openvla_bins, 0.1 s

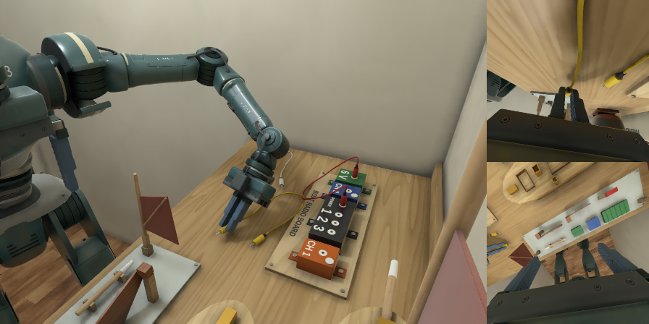R -261 46 377, 1 87 49, -68 37 -64, 110. L -34 139 730, -49 87 -6, 69 34 -64, 12. Base. Camera 516, -1 -87 -49

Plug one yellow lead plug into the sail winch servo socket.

128 128 128 128 128 128 255 138 117 126 123 143 114 0 128 128 128
